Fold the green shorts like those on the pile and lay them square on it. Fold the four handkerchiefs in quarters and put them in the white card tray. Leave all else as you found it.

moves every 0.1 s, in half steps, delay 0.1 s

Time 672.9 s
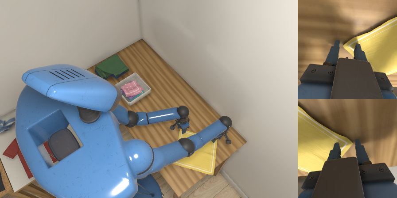C559 R593895406494600496586507551040e534814363 L539896424503600495548494413039e458833416

R500512500 L497510499
hold
L500506500
L500506500500500500500
hold
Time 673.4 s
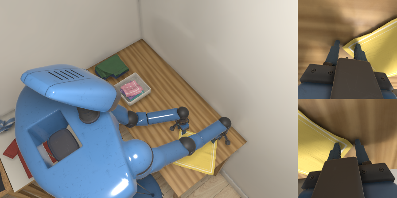C559 R593897406494600497586507551039e535812364 L538897424503600495548494413039e458833416

R500504500500500500481 L500506500499500498480
hold
R497504499 L501506497
R495504496 L503506493
R491504494 L507504489497500499500
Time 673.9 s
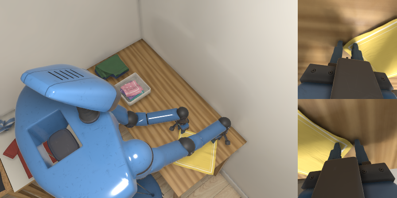C559 R592897406495600497586506551030e534813363 L538897424503600496548495413021e458834416

R491502494498500501495 L505504490
R492502495 L504504491
L503504493
R499502498501500502500
R499502498
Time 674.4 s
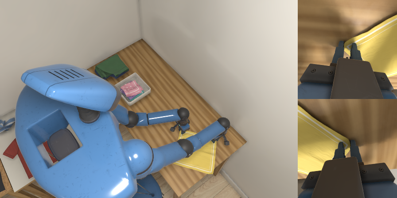C559 R591897405495600497586506551018e532816362 L539897422503600495548495413020e458833415

hold
R499502498498500501491 L502504496499500498490
R499502498498500501491 L502504496499500498490
R499502498500500500491 L501504494497500499490
hold
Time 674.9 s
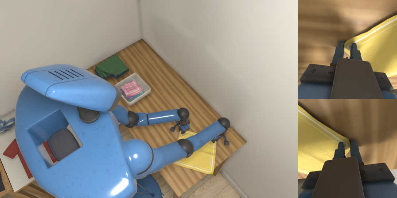C559 R591897405494600496586507551012e533815362 L539897422503600495548494413015e458833415

R502502499500500500495 L500504500500500500495
R500502500500500500495 L500504500500500500495
R500502500500500500495 L500504500500500500495
hold
hold
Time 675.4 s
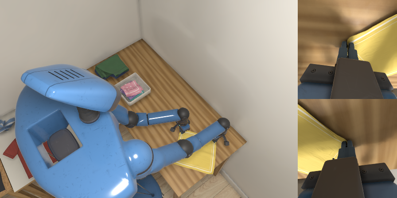C559 R591897405494600496586507551002e532816362 L540897422504600494548493413002e458833415

L498504501501500502500
hold
hold
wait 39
R499502498 L501504497
R495502496 L503504493
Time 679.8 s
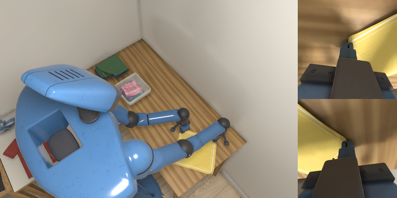C559 R591897405494600496586507551002e532816362 L540897422504600495548494413002e459833415

R492502495 L503504493
L501504494
hold
hold
hold
R499502498
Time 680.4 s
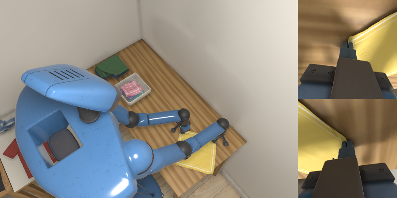C559 R590897404494600497586507551002e531818361 L540897420503600495548494413002e459833415

R500498496502500499500 L500500496502502499500
R495490489505498497500 L497492492502508496500
R493478481508498495500 L497478488505514492500
R489468471510496494500 L495466484508518490500
R486460466514496491500 L495460482510520489500
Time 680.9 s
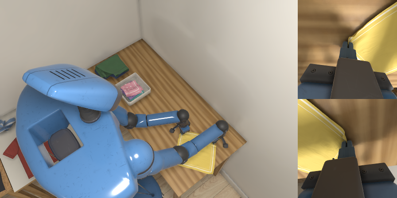C559 R589894401497600501585502552002e526824356 L540894419507600497541495409002e457834414

R486458466515496493500 L494460480511522488500
R486460466515496493500 L495462482510522486500
R487462468514496491500 L498464482509522487500
R489464467514496491500 L496462483510522489500
R487462468514494491500 L495462482510522489500
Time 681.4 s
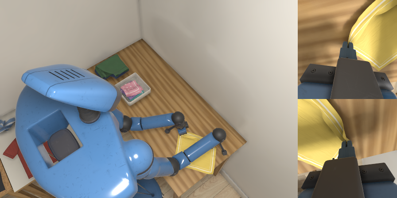C559 R585883391505599515583488555002e514835344 L539883413519598504521500402002e449838410

R487462465512494492500 L494464480510522489500
R487462465512496492500 L494462480509522487500
R489464467514496491500 L495462482511522488500
R487464468514496491500 L496464483511522488500
R487464468515496493500 L495464482509522487500
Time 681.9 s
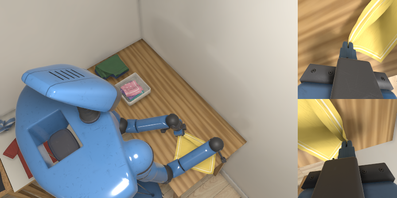C559 R581873382512595528578474556002e505840336 L537872408532594509500509400002e443840408

R487466468515496493500 L495466482509522487500
R486466466514496491500 L497466481510522489500
R486466466514496491500 L497466481510522489500
R487466468512496492500 L497464481510522489500
R487466468512496492500 L495466482510522489500
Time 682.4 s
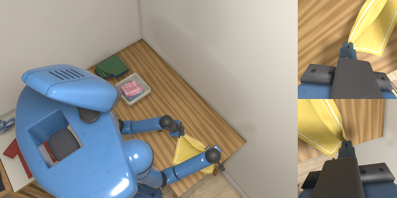C559 R577863373518590541574460555002e497843329 L536863403544589509480519404002e438842407

R487468468514496491500 L495468482510522486500
R487470468515494493500 L497468481510522486500
R487468468515494493500 L497468481509522487500
R484468467514496491500 L497468481510522489500
R485468469514496491500 L496468479510522489500
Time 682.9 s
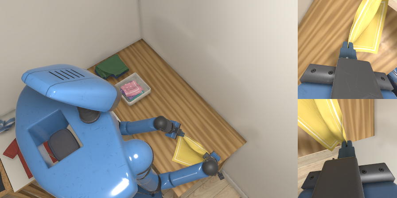C559 R573853364522582553568448552002e491844325 L535854397556582506463531413002e433843406

R487470468514496491500 L496468479509522487500
R487470468514496491500 L497470481509522487500
R485470469514496491500 L499470479510522489500
R485472469514496491500 L499470479511522488500
R485472469513496494500 L497472481510522486500
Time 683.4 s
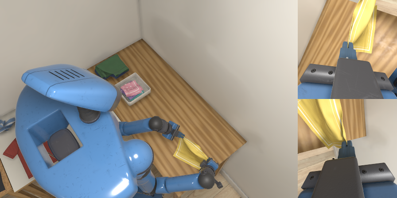C559 R569845355527572564561436546002e486845323 L535845392566575500450544426002e430843406

R485470469513496494500 L497472481509522487500
R485470469514496491500 L497472481509522487500
R487472468514494491500 L497470481509522487500
R487472468514494491500 L495472482510522489500
R486472466514496491500 L498472482511522488500
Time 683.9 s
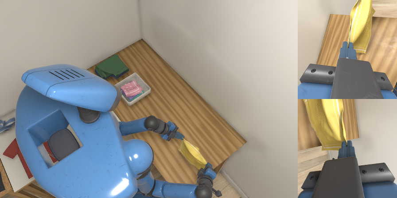C559 R565837346529561574553426540002e484845321 L534837386574567492442557442002e427844406

R486474466514496491500 L497472481509522487500
R487476473513496494500 L496474483507518489500
R491480478510498496500 L497480488506514491500
R494488487505498497500 L497488492504510495500
hold
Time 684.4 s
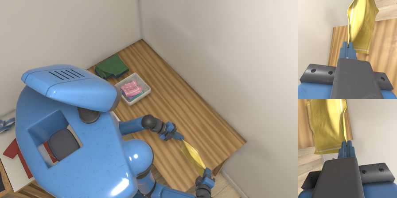C559 R562830338530550581547418533002e484845320 L533830382578560484439567457002e426844407

R500500500
hold
hold
hold
hold
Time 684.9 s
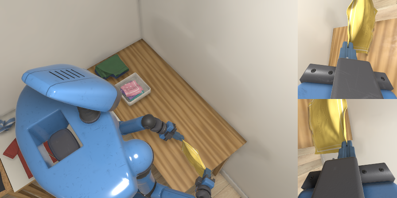C559 R562830338530550581547418533002e485845320 L533830382578560483439567458002e426844407

hold
hold
hold
hold
hold
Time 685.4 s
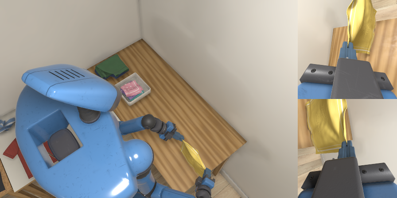C559 R562830338530550581547418533002e485845320 L533830382578560483439567458002e426844407

hold
hold
hold
hold
hold
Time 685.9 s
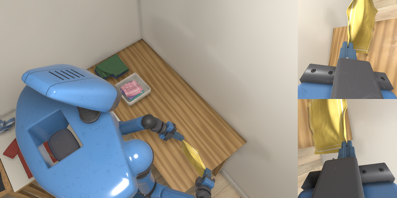C559 R562830338530550581547418533002e485845320 L533830382578560483439567458002e426844407

hold
hold
hold
hold
hold
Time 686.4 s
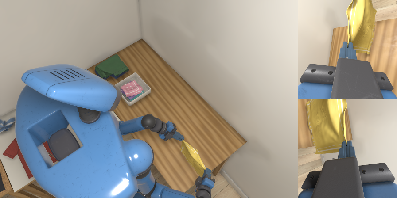C559 R562830338530550581547418533002e485845320 L533830382578560483439567458002e426844407

hold
hold
hold
hold
R492504503499500503500 L493504504
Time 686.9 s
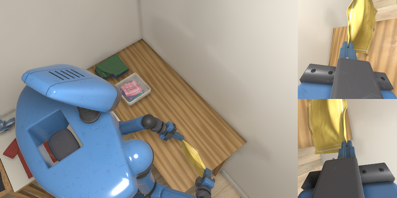C559 R562830338530550581547418533002e485845320 L533830382578560483439567458002e426844407

R485512507496500505500 L486512509
R487520513496500505500 L484520512
R490524518498500504500 L486522516
R496522517 L492522517
R500516514 L497516514
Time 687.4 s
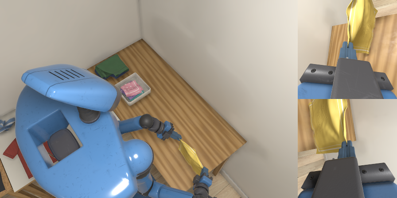C559 R559835341528553580550421535002e481845322 L530835385578560483439567458002e420845408

R503508508 L500508507
R506504506498500501500 L505504504
R526508519496500505500 L526508519501500502500
R551514536495500510500 L550514534499500503500
R566518544493500512500 L562518541498500504500
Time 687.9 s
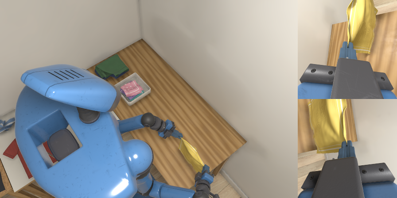C559 R563838345526555579552423536002e481845322 L533838389578561483438567458002e420845409

R566522544492500510500 L563524543498500504500
R562530541492500510500 L557530542498500504500
R558536539493502512500 L554534539498500504500
R551538536494502509500 L549538535498500504500
R549542533493500507500 L544542531497498502500
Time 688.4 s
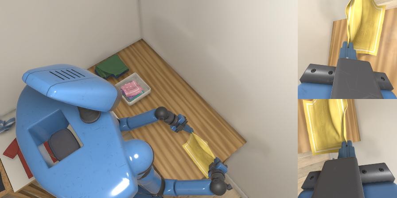C559 R582847358519564575561432542002e498843321 L551847401575564481435563456002e435843410

R544544529494500506500 L540544529497498502500
R538542526495502508500 L536542527498500504500
R533540522496502505500 L531538523498500504500
R528536518497500502500 L526534519499500503500
R520528513 L520528516
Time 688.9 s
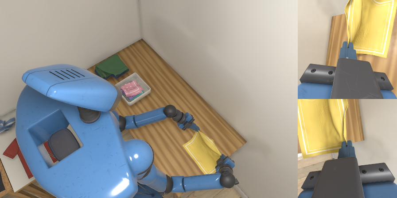C559 R592858365516568572564438545002e505841323 L561858408573565480434560454002e440841412

R514520510 L512522511
R506512506 L505512504
hold
hold
hold
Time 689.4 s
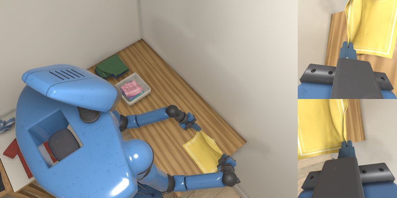C559 R594862367516568572564438545002e507840323 L563862410573566480434560455002e443840413

hold
L500500500498500501500
hold
hold
hold
R496506498 L500506500
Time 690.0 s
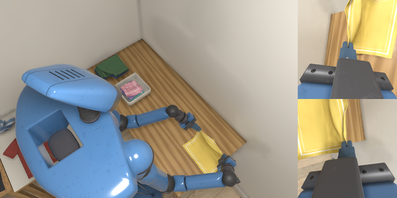C559 R594862367516568572564438545002e507840323 L563862410572566479433559454002e443840413

R495514496500502500500 L500514500
R493522493 L499524498500502500500
R490528492500502500500 L496530498500504500500
R489532493500504500500 L496532498
R487532491 L495532496
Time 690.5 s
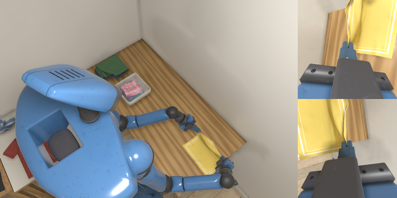C559 R593868365517568571565438544002e504841323 L563868409572566478433559455002e442840413

R486528490 L490528492502502499500
R485526488 L486528490
R484528486502500499500 L484528489501500497500
R485528488 L484528489
R483526487501500497500 L483526487502500499500
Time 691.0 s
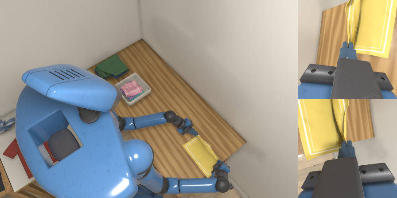C559 R589876362518567572565437543002e499843322 L560876407573565478433560456002e438842412

R481524486 L481524486502500499500
R481522486502500496500 L480522487
R479522485502500496500 L479522485
R479522485502500496500 L479522485501500497500
R479522485502500496500 L479522485
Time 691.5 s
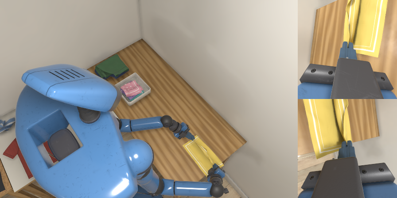C559 R583883358520566573563435542002e493844322 L554883403573564479434561457002e432843411

R479520485502500496500 L479520485
R478518483 L478518483502500499500
R476518484502500496500 L475518483
R476516484 L478514483502500499500
R481512486502500499500 L481512486
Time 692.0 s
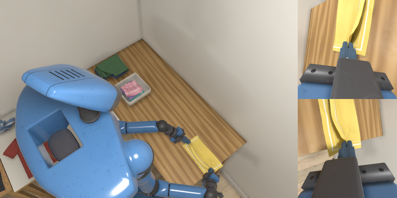C559 R577889354522563574561431540002e486845322 L548889399574564479435563457002e425844410

R487508491502500499500 L487508491501500497500
R492506495 L493506497
hold
hold
hold
R500498500500500500538 L499498498500500500532
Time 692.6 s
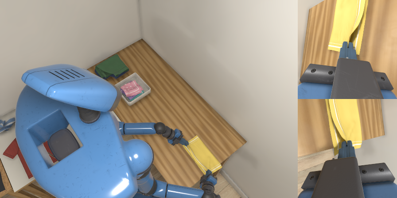C559 R575890352523562575560431540002e483845322 L546890397575563480435564458002e422845410

R500496500 L499496498
R500496500 L500496500
R500496500 L500496500
R496496498 L496496498
R491496494 L490498495
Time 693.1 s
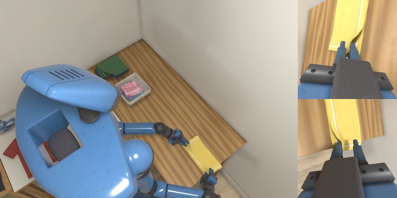C559 R575889352523562575560431540037e483845322 L546889397575563480435564458020e422845410

R478496481 L475496487
R467496467 L458494479
R465486460 L450486482
R472476463 L454478487
R484484479 L472484494
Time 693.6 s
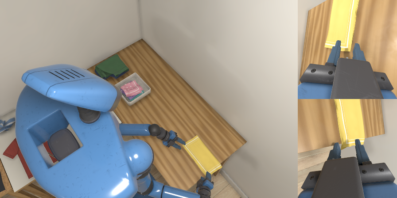C559 R568887344523562575560430539040e478845323 L536887393575563480435564458034e414845410

hold
hold
hold
hold
hold
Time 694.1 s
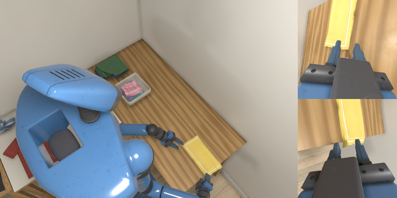C559 R567886343523562575560431540040e477845323 L534886392575563480435563458034e410845410

R497498499
hold
hold
hold
R503500498499504506520 L495498508499500503510
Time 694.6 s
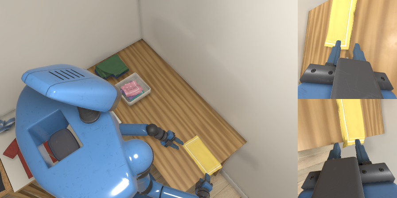C559 R566886343523562575560431540040e477845323 L534886392575563480435564458034e410845410

R505500497499508513500 L491494515502498506500
R510502496497514521500 L486490526503496508500
R513502494495518529500 L483488532501496509500
R513504494494518532500 L480490536502496511500
R514504496496518531500 L480490536502494511500
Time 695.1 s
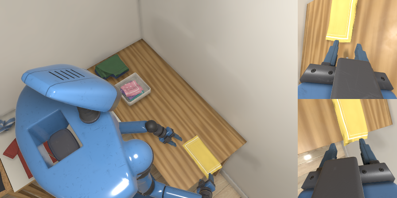C559 R569886342519569570576445533060e480845322 L531884399571568482432560457044e409845410

R514502496496518531500 L482488535502494511500
R513502494494518532500 L481488533502496511500
R511502495494518532500 L480488536502496511500
R512502497495518529500 L480488536502494511500
R513502494495518529500 L481490533502494511500
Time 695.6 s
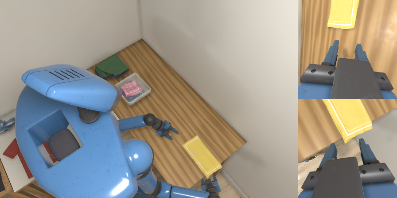C559 R572887340508576565594473520060e489844321 L525880409565575487429553454044e408845409

R511502495494518532500 L481490533505496511500
R514500496494518532500 L482488535505496511500
R514502496496518531500 L480488536502494511500
R511502495496518531500 L480488536502494511500
R510500496495518529500 L480488536502496511500
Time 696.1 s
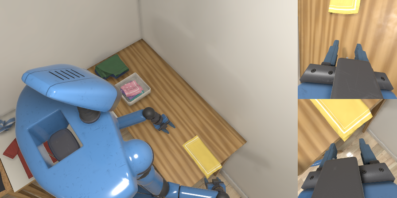C559 R576888339496579561600503503060e499842319 L519877419557582492426547452044e409845409

R511500498493518530500 L480488539502496511500
R511504502494518532500 L479490542502494511500
R509508511496518531500 L478494552503494512500
R510512515495518529500 L476494563504494514500
R508512516495518529500 L476494567503494512500
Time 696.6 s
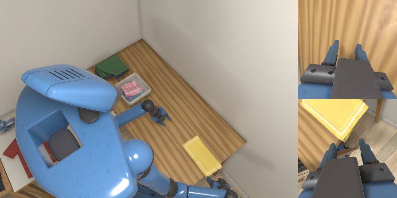C559 R579889340482579559593532485060e509839318 L513875431548588496423540449044e412845409

R507512519496520531500 L476496567503494512500
R507512519494520532500 L475496568502494515500
R507512519493518530500 L475496568502494515500
R509510518495518529500 L476496567503494512500
R509510518496518531500 L475496565503494512500
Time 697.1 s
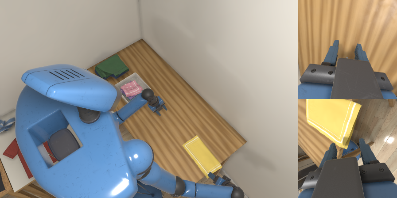C559 R581893346469575559575557467060e520835319 L507874450537593500422531446044e419845412

R507510519496518531500 L475494565504494514500
R507510519495518529500 L476494567504494514500
R509512518495518529500 L475494568503494512500
R509512518495518529500 L474496564503494512500
R507508515496516524500 L481496552502496511500
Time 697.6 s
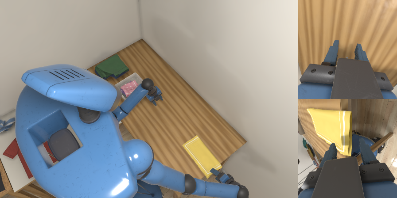C559 R583896351459567562548574453060e533827319 L500872469525597505422523442044e426844419

R506504510497510518500 L488496536503496508500
R503502505 L492498517
R500500500498502501500 L498498504
hold
R497498499500500500500
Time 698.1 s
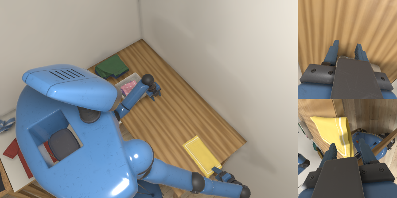C559 R584897353456563564536578448060e542818319 L497872476520598506422520441044e429843423

R500498500500500500515
R499500503500502500500
R495498508500504500500
R486500516500504500500
R482504521
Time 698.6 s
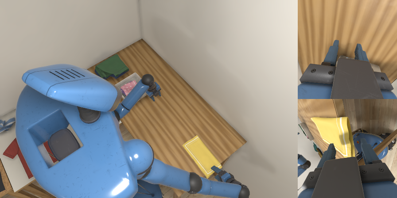C559 R584897354457563565535577447073e539821320 L497872476520598506422520441044e429843423

R480504525
R483504525
R487502520
R491494513
R496486505
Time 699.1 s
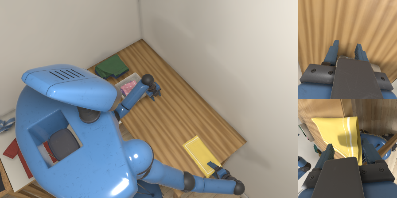C559 R579898360458563565535577447075e532827322 L497872476520598506422520441044e429843423

R500480500
R501478497
R500478496
R501476497
R502476499
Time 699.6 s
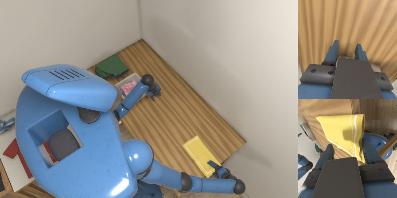C559 R579892360458563565535577447075e528830323 L497872476520598506422520441044e429843423

R500480500
R498484501
hold
hold
hold
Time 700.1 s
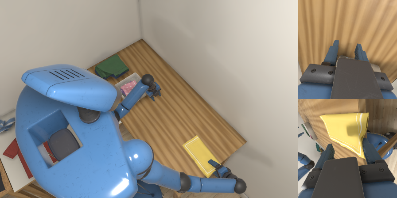C559 R579888360458563565535577447075e527831323 L497872476520598506422520441044e429843423

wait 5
R502500499500500500460
R502502499500500500460
R502506496500500500460
R503508493
R505510492500500500460
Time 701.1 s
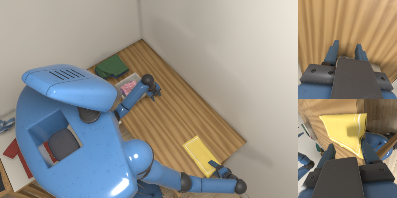C559 R580889359458563565535578447061e528830322 L497872476520598506422520441044e429843423

R503512493
R504512495
R504510495
hold
hold
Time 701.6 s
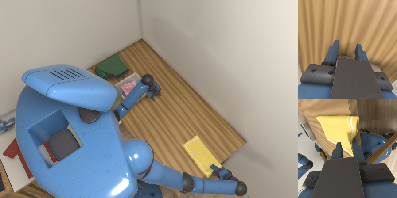C559 R581892358458563565535578447028e530828322 L497872476520598506422520441044e429843423

R500500500
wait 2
R498498501500500500472
hold
R500504500
R502508496
R504510495
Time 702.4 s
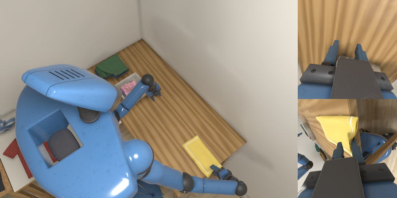C559 R581893358457563565535578447017e531828322 L497872476520598506422520441044e429843423

R506508494
R502504496
R499502498
hold
hold
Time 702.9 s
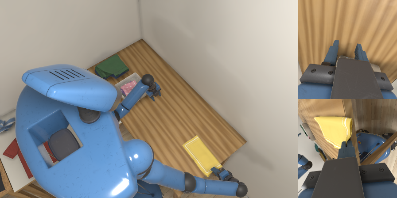C559 R581895357457563565535578447003e533827321 L497872476520598506422520441044e429843423

R499492503496500498500
R495484508492500495500
R490474514487500491500
R487468517485500488500
R486464519484500489500 L498500501
